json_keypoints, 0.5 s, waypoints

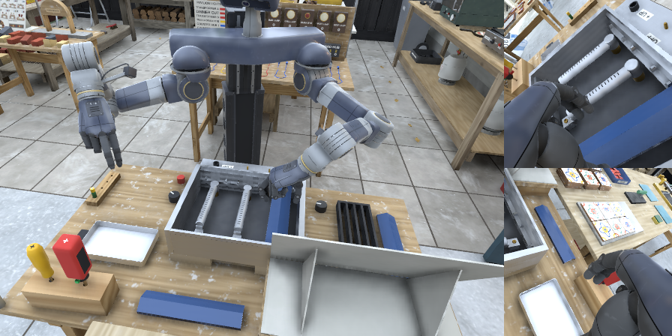R 394 -427 292, -1 0 -100, 97 23 -1, 79, tips 15 -2 124, 24 91 125, 6 94 125, -10 40 66, -22 39 60. L 487 3 162, 2 0 -100, 34 94 1, 66, tips 15 -6 125, 24 -87 126, 6 -87 125, -10 -40 66, -21 -39 60. Base. Camera 1106 -228 761, -77 18 -61, 20 98 4
{"right": {"points": [394.7, -427.6, 411.9, 345.2, -438.6, 292.3, 442.0, -415.8, 291.5], "thumb": [15.0, -1.9, 124.2], "index": [23.5, 91.2, 125.3], "middle": [6.1, 93.8, 125.2], "ring": [-9.8, 40.0, 66.0], "little": [-21.7, 39.0, 59.6]}, "left": {"points": [485.4, 2.6, 281.7, 502.1, 43.4, 162.1, 472.5, -37.3, 161.3], "thumb": [15.2, -6.0, 124.6], "index": [24.2, -86.9, 125.5], "middle": [6.1, -87.1, 124.9], "ring": [-9.7, -40.3, 65.7], "little": [-21.4, -39.0, 59.8]}, "base": [0.0, 0.0, 0.000]}

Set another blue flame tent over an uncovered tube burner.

{"right": {"points": [534.0, -349.8, 322.1, 486.6, -348.8, 202.2, 580.5, -351.6, 201.9], "thumb": [15.1, 2.1, 124.2], "index": [23.5, 91.4, 125.4], "middle": [6.1, 90.8, 125.2], "ring": [-9.8, 40.0, 66.8], "little": [-20.7, 39.0, 59.6]}, "left": {"points": [485.2, 2.5, 282.3, 502.0, 43.4, 162.7, 472.3, -37.5, 161.9], "thumb": [15.4, -6.0, 124.6], "index": [24.2, -87.1, 125.5], "middle": [6.1, -87.3, 124.9], "ring": [-9.7, -40.3, 65.8], "little": [-20.9, -39.0, 59.2]}, "base": [-0.3, -0.1, 0.000]}
